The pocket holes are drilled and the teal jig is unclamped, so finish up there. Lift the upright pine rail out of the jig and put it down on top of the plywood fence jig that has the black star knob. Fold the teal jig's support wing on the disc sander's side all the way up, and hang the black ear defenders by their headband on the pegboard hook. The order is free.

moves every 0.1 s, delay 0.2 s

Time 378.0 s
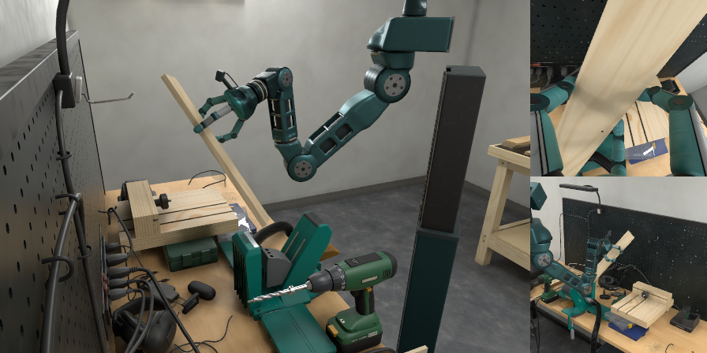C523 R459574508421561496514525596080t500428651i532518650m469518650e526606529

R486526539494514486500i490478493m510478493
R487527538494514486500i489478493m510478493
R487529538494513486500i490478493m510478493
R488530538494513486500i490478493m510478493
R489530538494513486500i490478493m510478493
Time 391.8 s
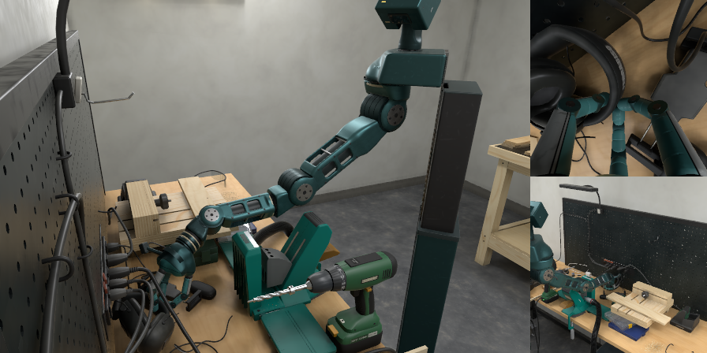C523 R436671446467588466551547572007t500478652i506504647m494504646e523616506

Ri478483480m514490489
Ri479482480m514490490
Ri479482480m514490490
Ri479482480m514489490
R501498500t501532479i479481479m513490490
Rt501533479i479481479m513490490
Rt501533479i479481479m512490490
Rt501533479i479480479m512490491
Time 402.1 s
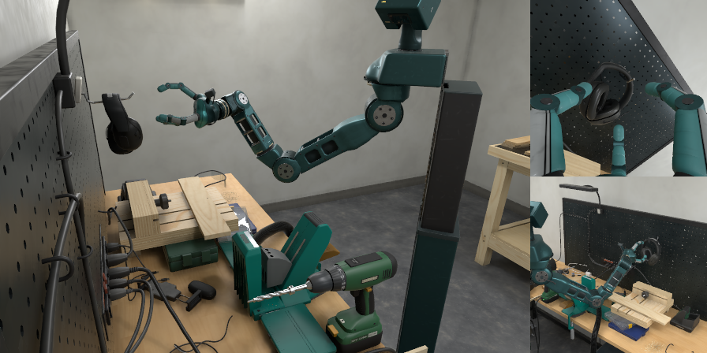C523 R429564522406486468472478593089t500447653i546526653m454527652e520619549

R549514469480496501500
R549513469481496501500
R549513469481496500500
R549513471481496500500
R549512471481496500500
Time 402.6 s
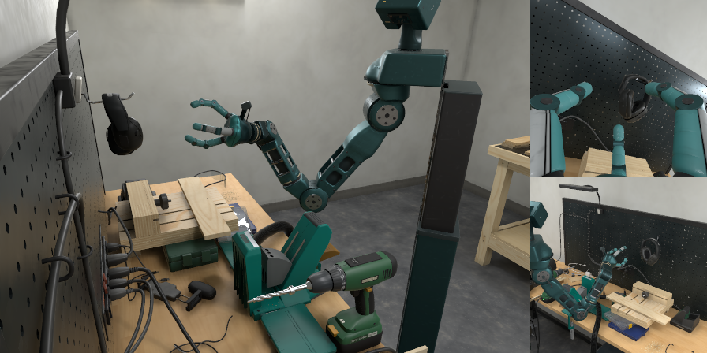C523 R452570508408474469466508594089t500447653i546526653m454527652e541640539

R549511473482496500500
R543509476485496499500
R536507481488496499500
R526504487491497499500
R517503492494499499500
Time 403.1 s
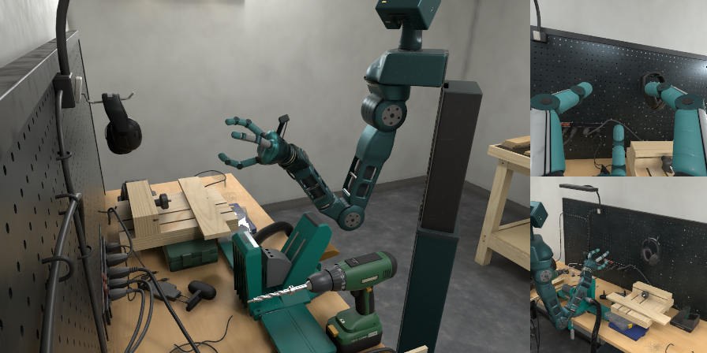C523 R479576493410466473460540583089t500447653i546526653m454527652e568651532

R507502496497499500500
R502500498
hold
hold
R500500500
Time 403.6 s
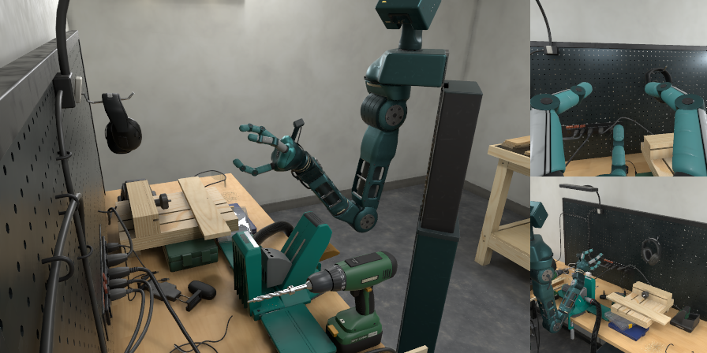C523 R487578489410464474459548577089t500447653i546526653m454527652e577653533

hold
R500501500
R500502500
hold
hold
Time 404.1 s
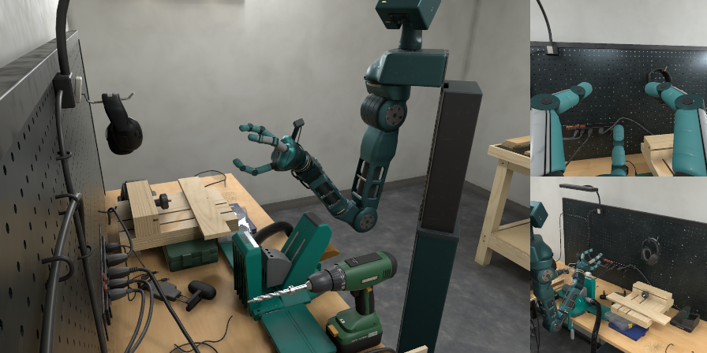C523 R487578489410464474458548577089t500447653i546526653m454527652e577653533

hold
R500499499
R502498497498499500500
R506496493495498500500
R510494487492496500500
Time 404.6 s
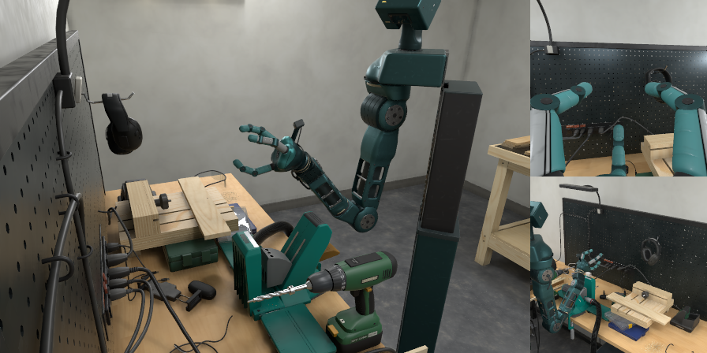C523 R487578488410464474458548577089t500447653i546526653m454527652e577653533

R515492482490494500500
R518493479487492498500
R520494476485491496500
R521498474484490493500
R522503472484490490500
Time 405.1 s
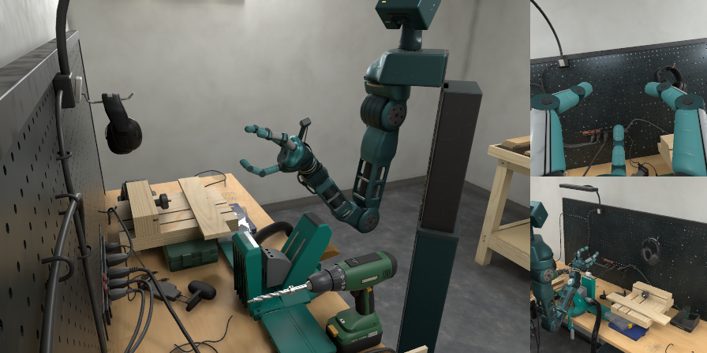C523 R493575481412461472453560565089t500447653i546526653m454527652e578653532

R523509471485490487500
R524515469487490484500
R525522467490489482500
R527528465494489480500
R529533465498489479500
